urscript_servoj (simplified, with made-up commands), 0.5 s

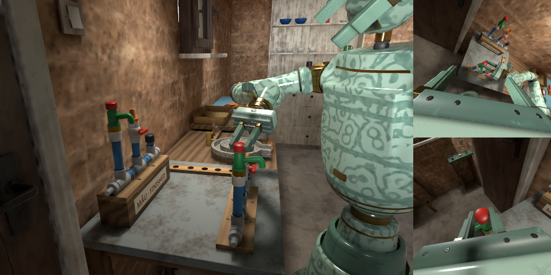R joints 86 28 -82 121 52 -70 -102, 513 50 1022, 62 60 -50, 69 -72 0, 30. L joints 115 61 -48 110 -109 117 9, 433 237 1286, 48 -48 -73, -32 -87 36, 110. Torso joints 277. Base. Camera 728 627 1242, -21 -93 -31, -98 22 -1
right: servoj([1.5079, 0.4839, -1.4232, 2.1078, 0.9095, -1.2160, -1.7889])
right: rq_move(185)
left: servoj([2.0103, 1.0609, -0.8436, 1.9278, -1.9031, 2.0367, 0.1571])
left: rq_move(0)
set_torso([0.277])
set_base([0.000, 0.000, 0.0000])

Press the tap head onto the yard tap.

right: servoj([1.5267, 0.4771, -1.4314, 2.0992, 0.9624, -1.2334, -1.7901])
right: rq_move(208)
left: servoj([2.0148, 1.0584, -0.8449, 1.9239, -1.9045, 2.0398, 0.1552])
set_base([0.000, 0.000, 0.0003])
